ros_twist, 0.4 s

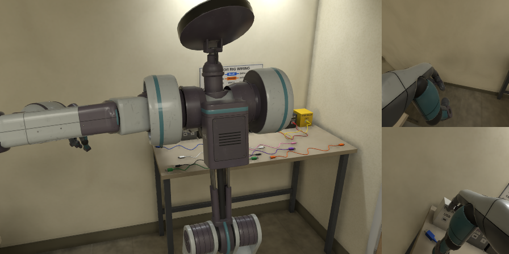R 819 106 74, 50 1 -86, 86 -5 50, 71, tips 22 -6 153, 22 117 155, 8 54 93. L 430 516 218, 16 -20 -97, -78 -63 0, 11, tips 24 -36 134, 26 -81 135, 8 -54 93. Base. Camera -950 306 817, 91 -21 -36, -23 -97 -2

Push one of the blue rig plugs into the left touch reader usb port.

right_twist: {linear: {x: -0.037, y: -0.019, z: -0.028}, angular: {x: 0.25, y: 0.40, z: -0.38}}
right_gripper: {position: 0.048}
right_thumb: {thumb_x: 0.000, thumb_y: 0.035, thumb_z: -0.001}
right_index: {index_x: 0.001, index_y: -0.032, index_z: -0.012}
right_middle: {middle_x: 0.000, middle_y: 0.000, middle_z: 0.000}
left_twist: {linear: {x: 0.000, y: 0.000, z: 0.000}, angular: {x: 0.00, y: 0.00, z: 0.00}}
left_gripper: {position: 0.011}
left_thumb: {thumb_x: 0.000, thumb_y: 0.000, thumb_z: 0.000}
left_index: {index_x: 0.000, index_y: 0.000, index_z: 0.000}
left_middle: {middle_x: 0.000, middle_y: 0.000, middle_z: 0.000}
cmd_vel: {linear: {x: 0.001, y: 0.000}, angular: {z: -0.001}}
